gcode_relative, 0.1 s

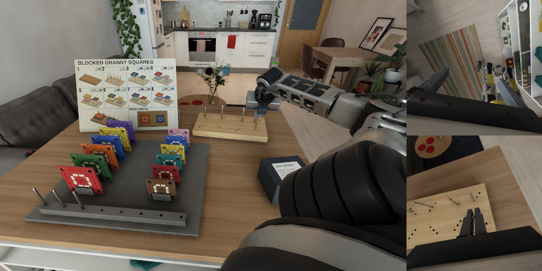R 319 -740 97, 26 -51 -82, -89 -45 0, 5. L 290 330 241, 0 0 -100, 0 -100 0, 110. Base. Head -53 34. Camera 93 -71 448, 49 -66 -56, -80 -60 0

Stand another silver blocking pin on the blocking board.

T1 G91 G1 X0.0 Y0.0 Z-2.6 A0.0 B0.0 C0.0 S0.0
